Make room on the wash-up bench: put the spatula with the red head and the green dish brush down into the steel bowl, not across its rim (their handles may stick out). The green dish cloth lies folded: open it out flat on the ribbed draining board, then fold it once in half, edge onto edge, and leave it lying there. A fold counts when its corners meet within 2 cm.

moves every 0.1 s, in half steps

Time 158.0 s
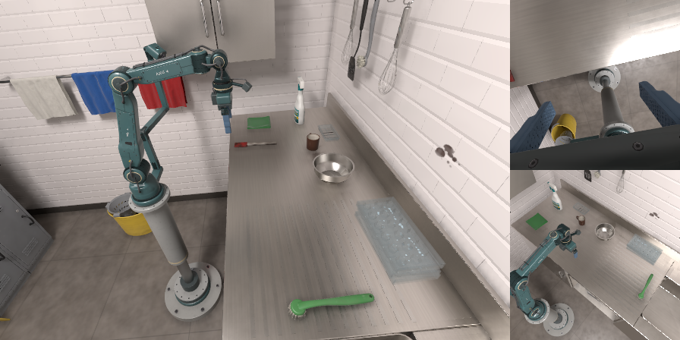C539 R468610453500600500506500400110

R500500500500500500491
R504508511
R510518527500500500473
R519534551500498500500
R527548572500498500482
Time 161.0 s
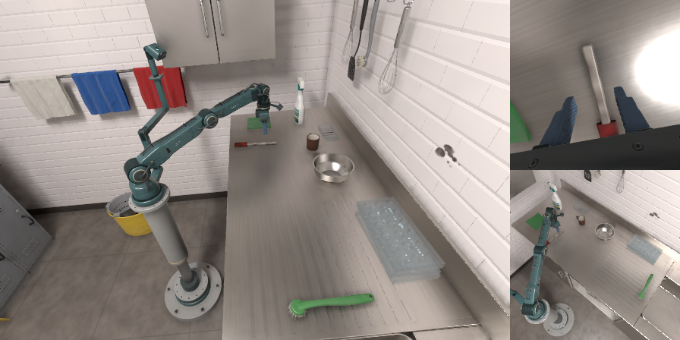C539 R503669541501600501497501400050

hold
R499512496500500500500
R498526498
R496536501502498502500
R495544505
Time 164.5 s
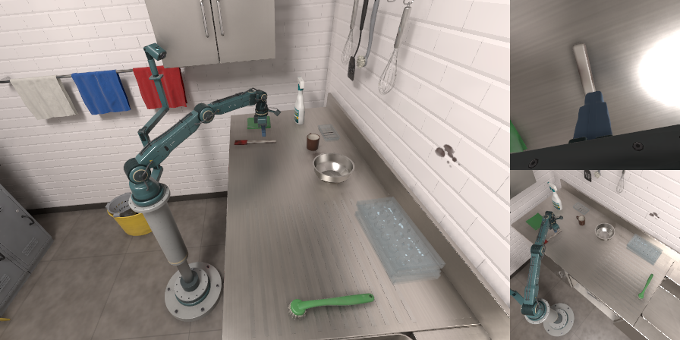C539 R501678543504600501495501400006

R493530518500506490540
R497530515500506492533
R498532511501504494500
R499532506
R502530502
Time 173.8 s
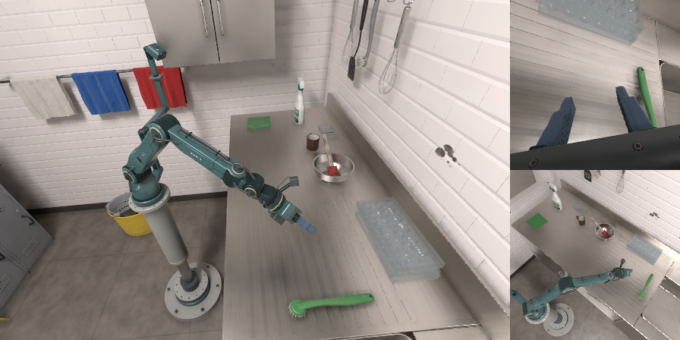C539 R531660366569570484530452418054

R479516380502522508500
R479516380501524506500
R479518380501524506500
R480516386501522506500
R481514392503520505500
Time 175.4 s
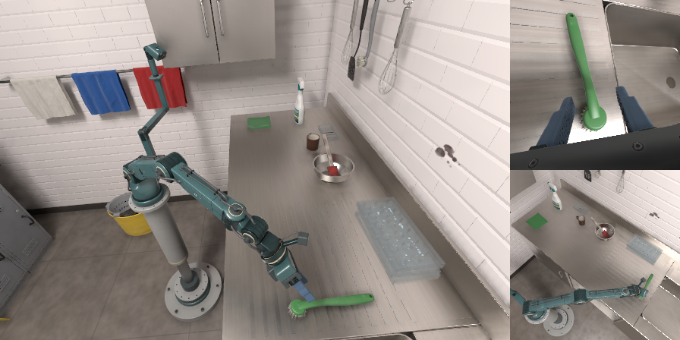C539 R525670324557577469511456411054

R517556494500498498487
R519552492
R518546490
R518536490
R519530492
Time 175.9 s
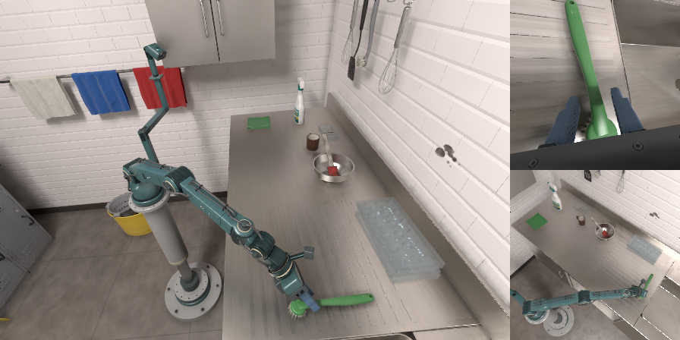C539 R529681322557576470511456411041

R517522492
R515518493
R509510496
hold
R500500500
R500500498500500500460
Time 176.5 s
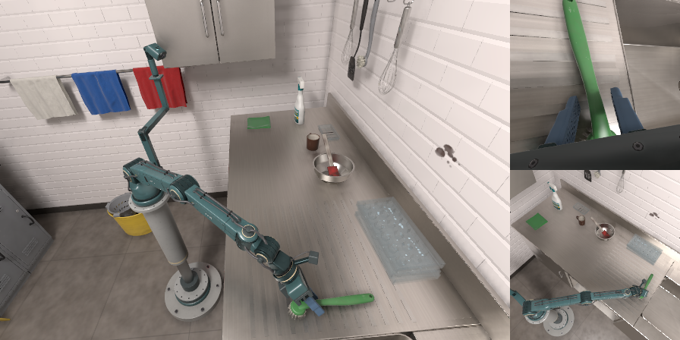C539 R532685321557576470511456411041

R500500498
hold
hold
hold
hold
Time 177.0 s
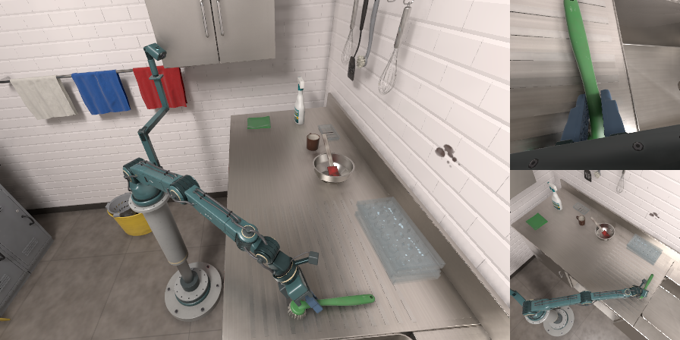C539 R532685321557576470511456411017

R498498502
R495486507
R492470512
R488456519
R486452521
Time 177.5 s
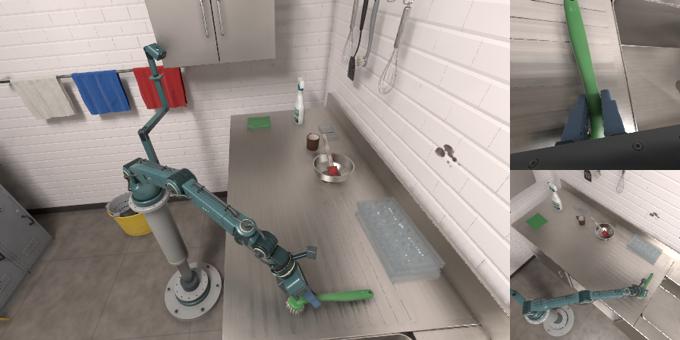C539 R531680323557576470511456411017

R487458517
R490472510
R495486505
hold
hold
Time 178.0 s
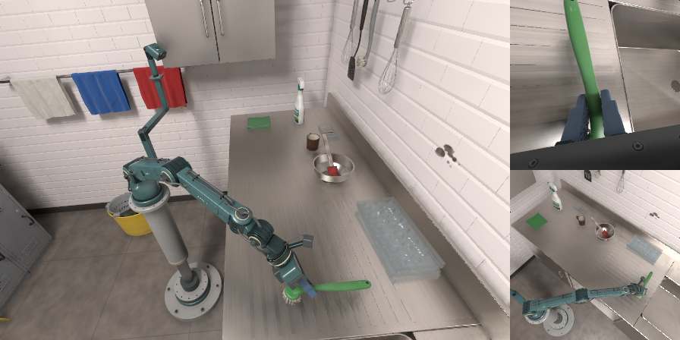C539 R529673326557576470511456411017

R499500504500498500500
R493498524500490500500
R487496546500478500500
R479492568500468500500
R472492581500462500500
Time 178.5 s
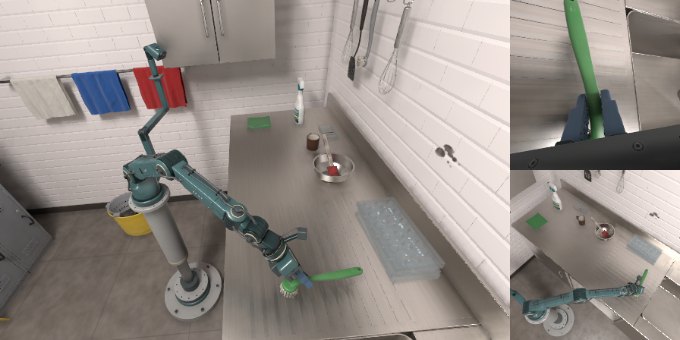C539 R526673334561576477523456413017

R472490590500460500500
R472492590500458502500
R472496592500458502500
R472498590502458500500
R474500591502458500500
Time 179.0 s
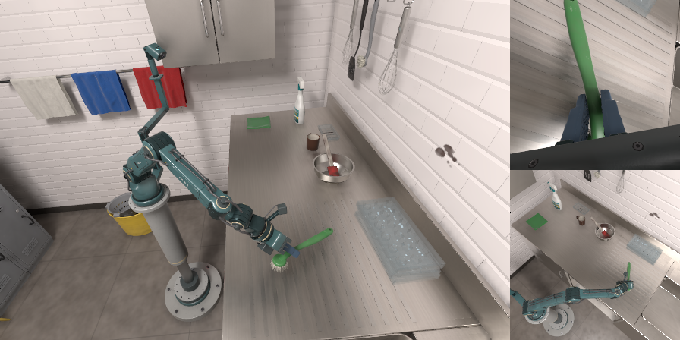C539 R519671357565576500552456427017

R474502591502458500500
R475506595500458500500
R475508595500458500500
R476510593500458500500
R476514593500458502500
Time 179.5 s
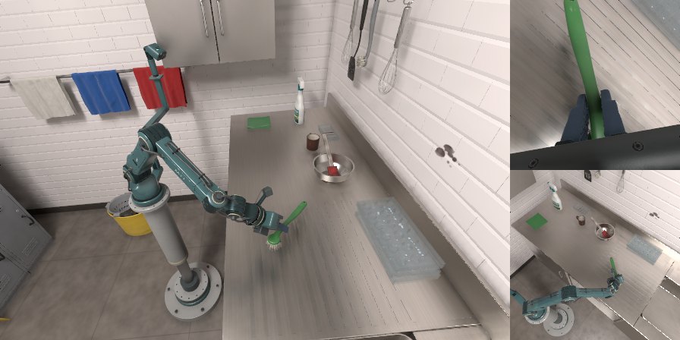C539 R513673380561576523575456450017

R479518594500458502500
R479518596500458500500
R479520596502458500500
R479520594502460500500
R480524590500460500500
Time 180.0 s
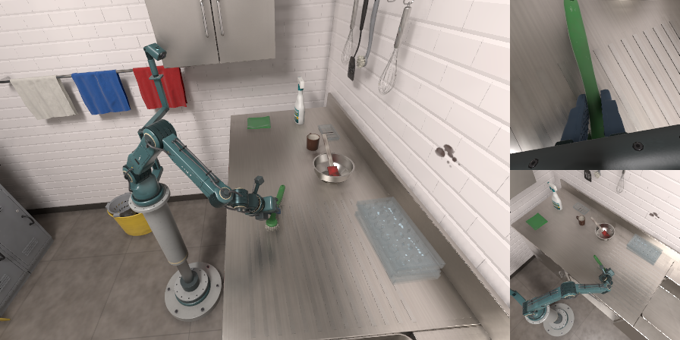C539 R508677404548576543587456480017

R480528582500464500500
R486532560500474500500
R491532537500484502523
R497520515
hold
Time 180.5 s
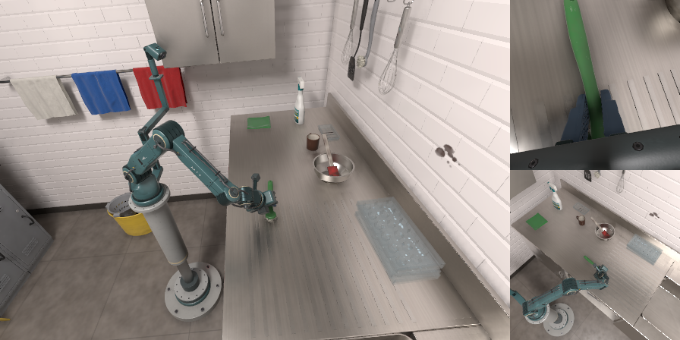C539 R505684417538577552590457498017

hold
hold
hold
R500500500
R501500506491502504500
R501502514481504508506
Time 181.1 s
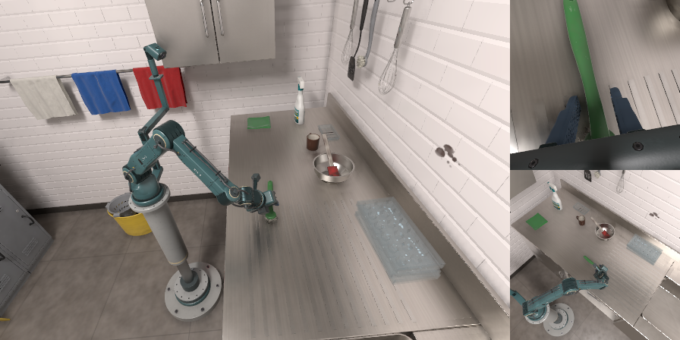C539 R505685418538578550590457498040

R501500524472506512500
R499502527466508513510
R502500528464510514500
R500500529464510516512
R500498529464510516500
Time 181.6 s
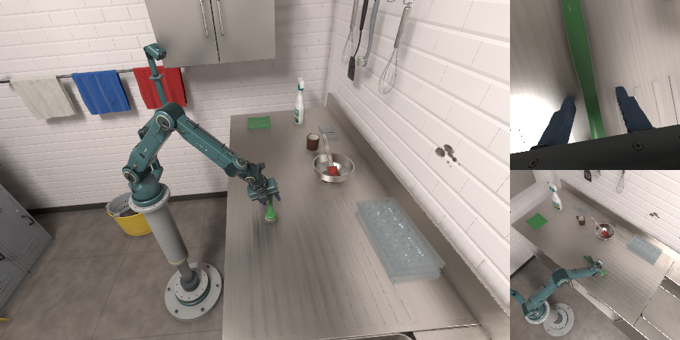C539 R505685423531591527594467502053

R500500531462508516500
R501502533462508516500
R501502533464510516500
R501504535464510516500
R501506536462508516503
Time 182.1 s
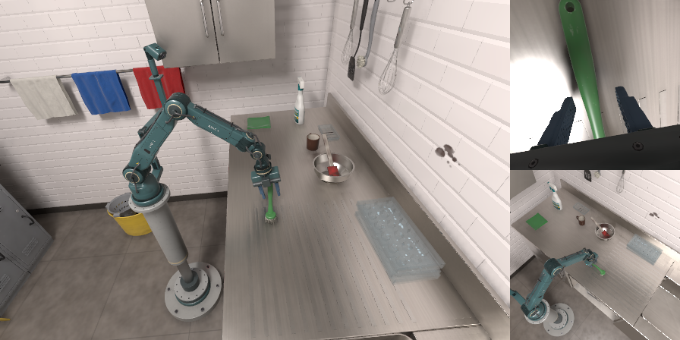C539 R505685432517598492598483502053

R502506540462508516500
R500506541464510514500
R500506539464510514500
R500506537464508516503
R499510525472506512500
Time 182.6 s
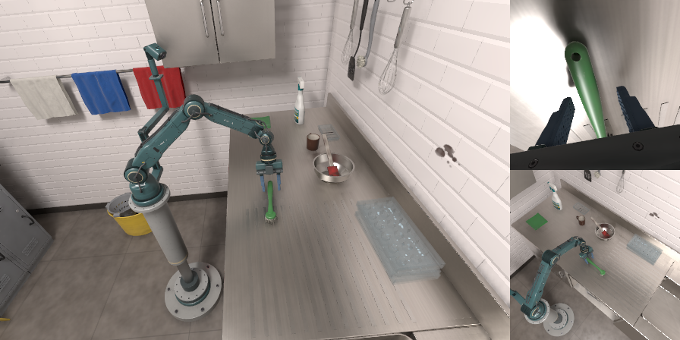C539 R506686441504593464600495499056

R498514511479506508500
R498512500489504504500
hold
R500500500
hold
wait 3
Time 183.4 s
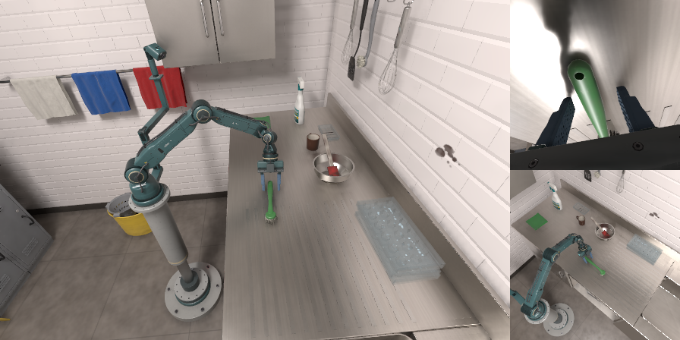C539 R506689444498588453600500496056

R500500500500500500460
R500500500500500500460
R500500500500500500460
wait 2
R500500500500500500465
hold
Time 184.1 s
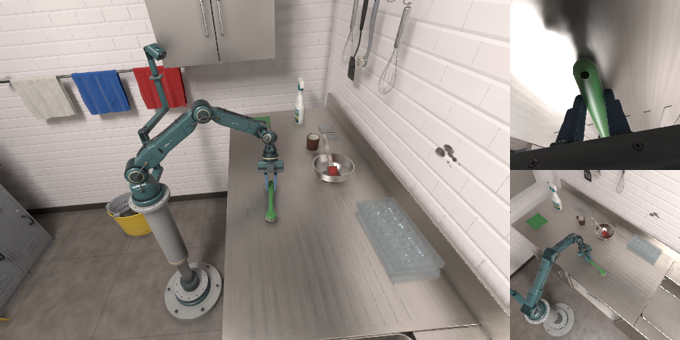C539 R506689444498588453600500496024

hold
R502490502
R505474505
R510454510
R515438513
R515438513
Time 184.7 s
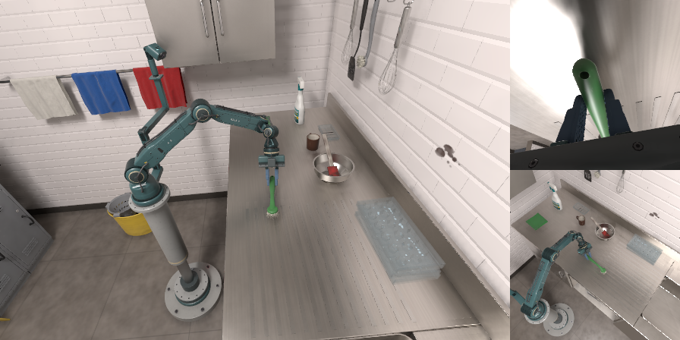C539 R507681446498588453600500496024

R510452510
R506470507
hold
hold
hold
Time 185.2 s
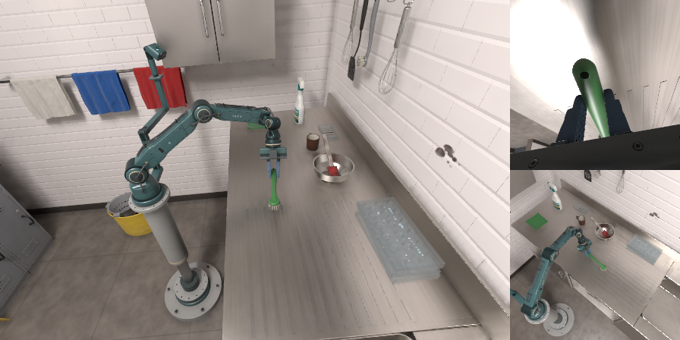C539 R509673447498588453600500496024

hold
R519488510503492495500
R535474523508482490500
R552462536514472487500
R560458543515468485500
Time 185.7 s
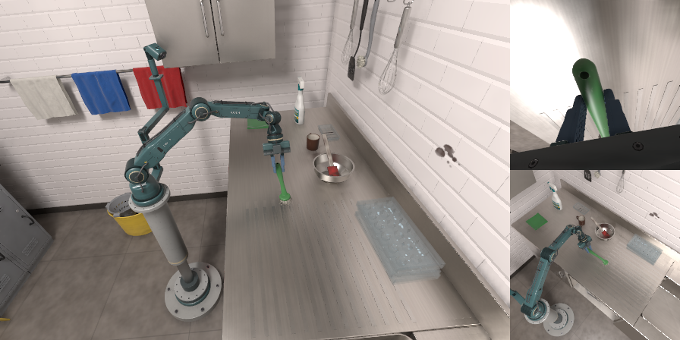C539 R517668452510591460599493509024

R567458545517468482500
R567460545517468482500
R567464547517468482500
R567468547519466482500
R567470549518466480500
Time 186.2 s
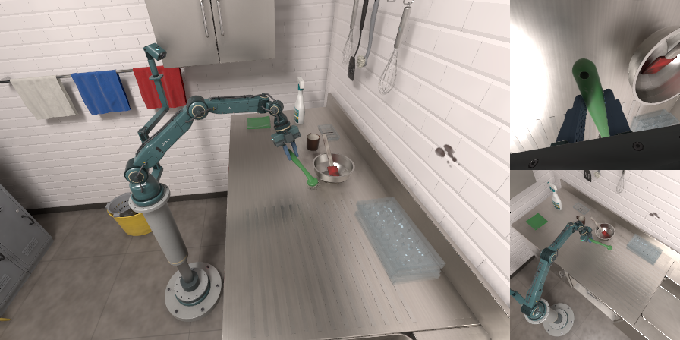C539 R533659464533592480591476535024

R567472549519468482500
R566474552519468482500
R567478549521468481500
R563490546523470485500
R557504539524472489500
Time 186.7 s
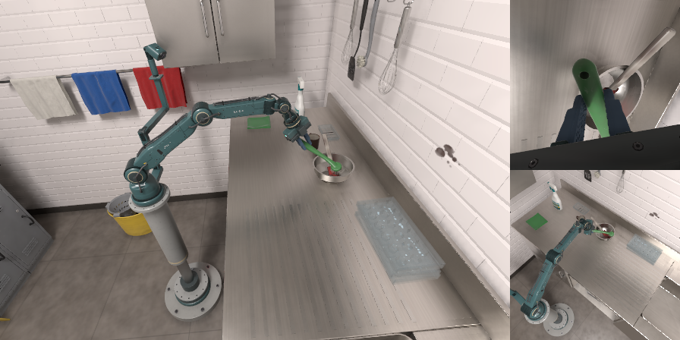C539 R550654476547588507574456551024

R540534526526478499500
R523558512526484507500
R510560500519492510500
R504544497512498508500
R502524500
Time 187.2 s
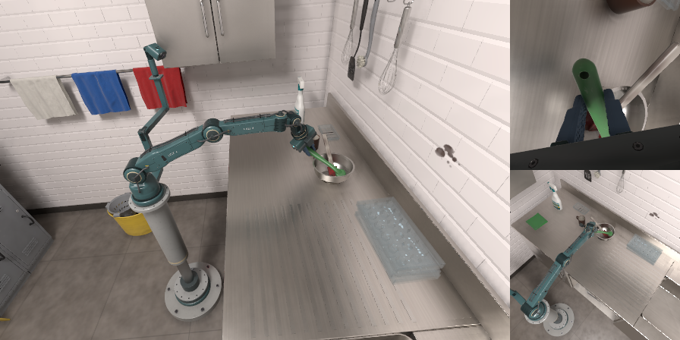C539 R554665479542587525571451550024

hold
hold
hold
R500502498500500502516
hold
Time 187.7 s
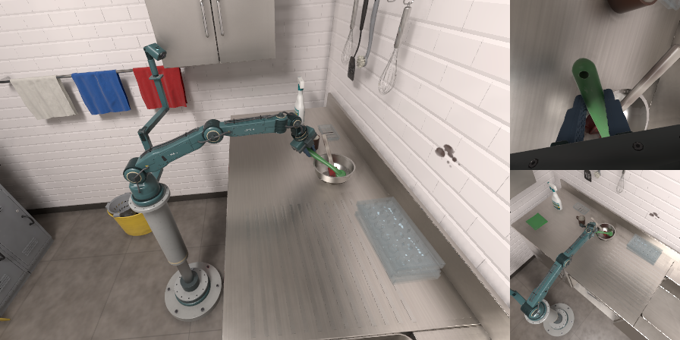C539 R554666478542587525571451551024

hold
hold
R498496500
R491480498
R482458493
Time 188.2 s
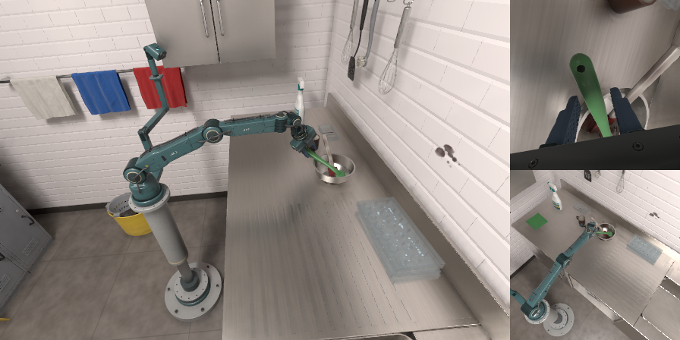C539 R553664478542587526571451550040

R469430490500502500500
R458418496502504502505
R445434530508512507500
R435466569513520512510
R430488594515526513500
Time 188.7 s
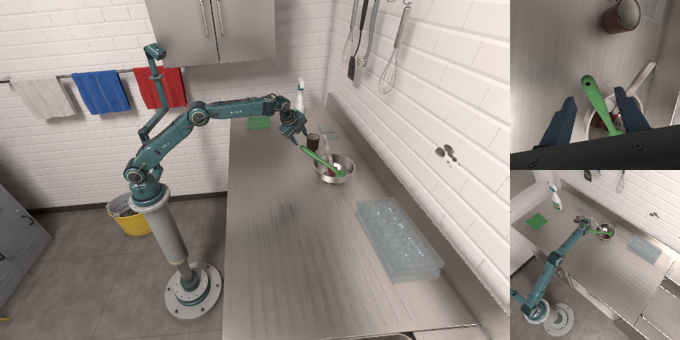C539 R541650486540588527578452540050

R431494598517528513505
R431500600517528513500
R433500598517528515504
R435504599515528515500
R435504601517528515503
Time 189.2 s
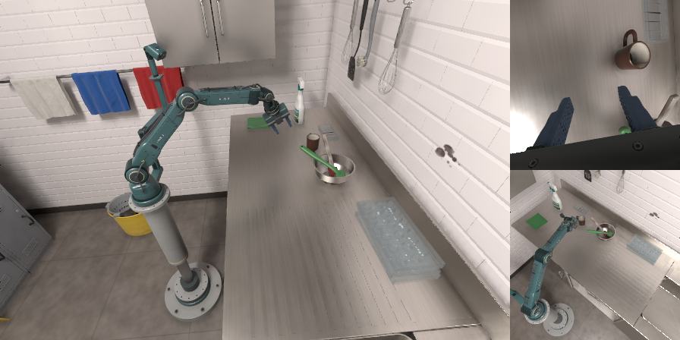C539 R524650511537588530590458512062

R437510601517528513500
R440510602517526513500
R440516604515526513500
R442518604515526513504
R446522603515526513500
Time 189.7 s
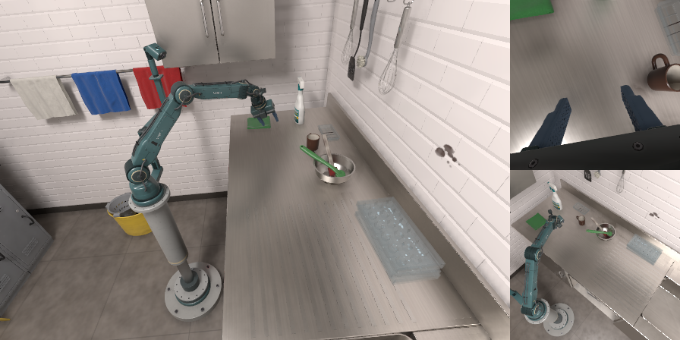C539 R510653534535588533594467487066

R448526605517526513500
R450528604517526513500
R451530606517526513500
R454532604515526513500
R455534606515524513500
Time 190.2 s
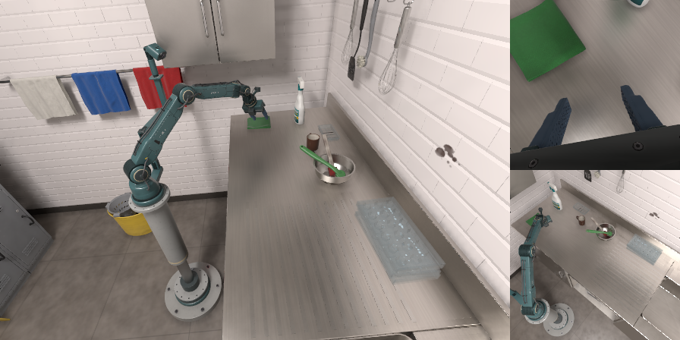C539 R497661563533586538590483460066

R457536605515524511500
R455534606517524511500
R457532599515524511500
R462528590515522511500
R472524569510516508500
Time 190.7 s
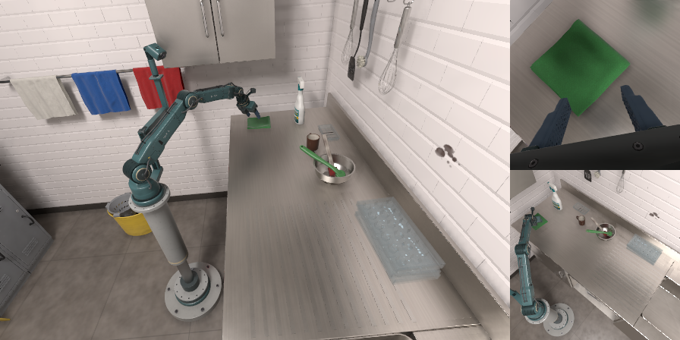C539 R487669588533585542581497441066

R481514545507510505500
R490508522505506503500
hold
R500500500500500500500
hold
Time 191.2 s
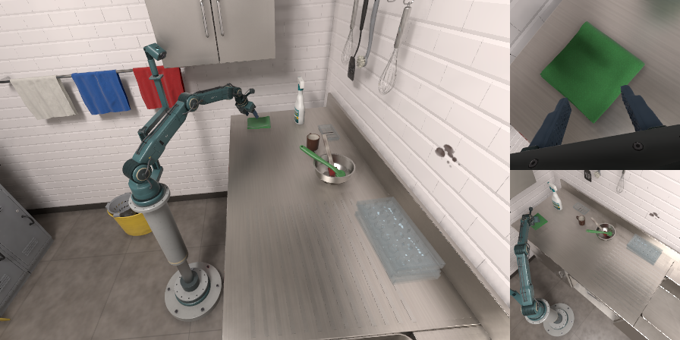C539 R485670592533584543579500439066

hold
R506514509
R510528520
R515546532
R518552539500498500500
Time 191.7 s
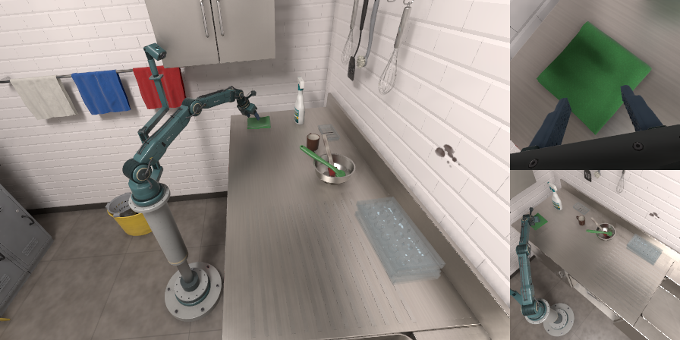C539 R487676597533584542579500439066

R518560539
R515556532
R508546519500500500500
R504534507
R502518502
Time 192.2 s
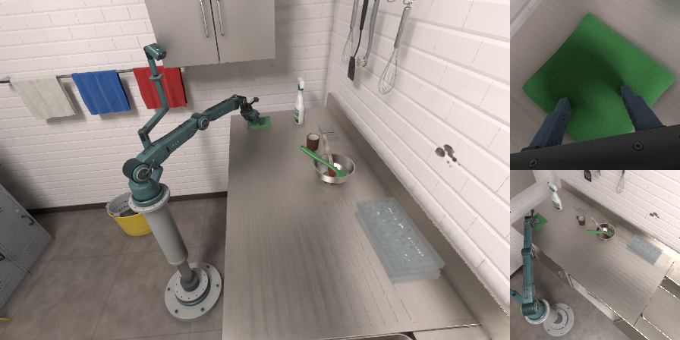C539 R489688602532585542580500439066

hold
R500502500
hold
R500502500
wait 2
R501502477495500503500
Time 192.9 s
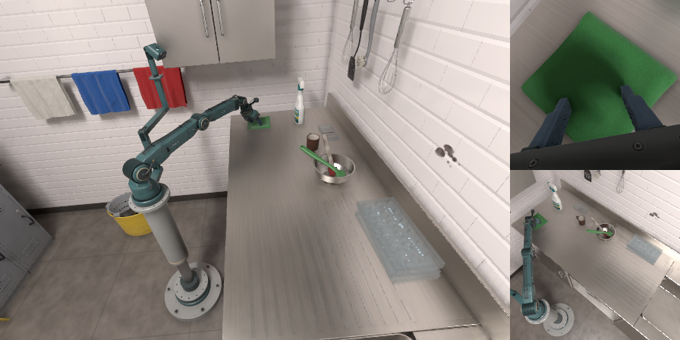C539 R490688602532584543580500439066

R502504453491500506500
R503504424488500511500
R499504408484500512500
R501504396481500514500
R500504392481498514500
